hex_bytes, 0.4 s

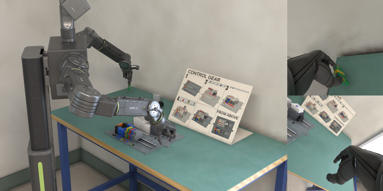R 88 823 1641, 0 100 1, 83 0 56, 21, tips 12 16 104, 12 62 105, 5 37 62, -9 34 56, -18 33 50. L -93 914 2650, 0 100 0, -12 0 -99, 16, tips 13 -19 104, 12 -59 105, 6 -37 59, -8 -33 53, -18 -33 48. Base. Camera 973, 0 35 94, 100 1 0

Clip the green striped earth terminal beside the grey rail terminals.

800800800800800800BD6800800800800800800800800800800800800800800800B5BAFA5688077F58ECFCF8097CB7EC80D8457EC8017FF7D78018017E17FB7FF7E3800800800
